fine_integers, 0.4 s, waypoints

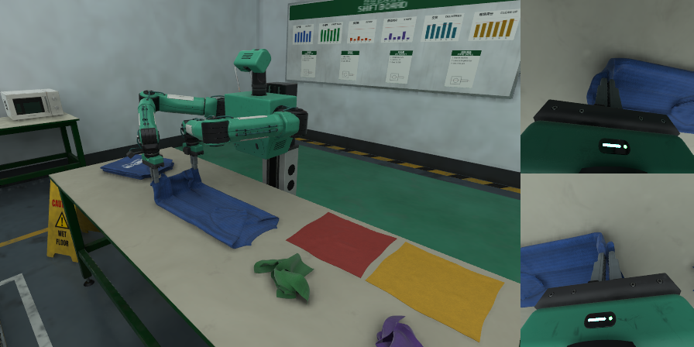R 573 -165 915, -1 -1 -100, 5 -100 1, 7. L 349 -177 918, -1 0 -100, -5 100 0, 2. Base. Camera 1148 1065 1459, -67 -64 -37, -70 72 0
57294,-16526,91531,31351,739,-133,733,34946,-17740,91790,829,-31301,-19,222,0,0,0

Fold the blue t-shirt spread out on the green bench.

57150,-13779,94369,31353,744,-136,712,34881,-15003,94523,833,-31308,-22,0,14,1,-1
